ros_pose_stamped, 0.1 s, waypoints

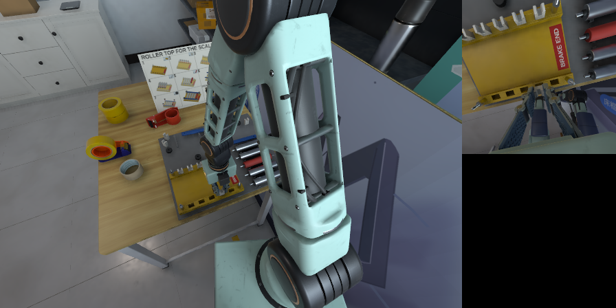R 320 151 69, 0 0 -100, 34 -94 0, 21. Camera -7 131 734, 59 -3 -80, -6 -100 0
pose: {position: {x: 0.3203, y: 0.1507, z: 0.0687}, orientation: {x: -0.985, y: -0.170, z: -0.002, w: 0.001}}
gripper: {position: 0.0208}

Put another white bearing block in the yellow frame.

pose: {position: {x: 0.3239, y: 0.1503, z: 0.0635}, orientation: {x: -0.986, y: -0.166, z: -0.003, w: 0.001}}
gripper: {position: 0.0111}
